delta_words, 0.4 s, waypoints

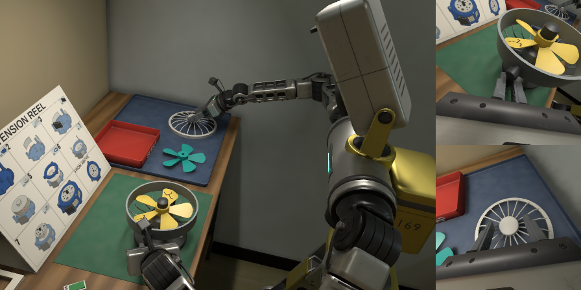R 6 757 1313, -74 63 22, 29 0 96, 62. L -78 753 647, -25 57 78, 95 0 31, 12. Base. Camera 1670, 7 56 83, 99 -12 0

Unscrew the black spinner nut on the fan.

R left 3 up 66 near 32 tipnear 4 cw 6 tipright 2 L down 2 near 1 tipaway 0 close 12
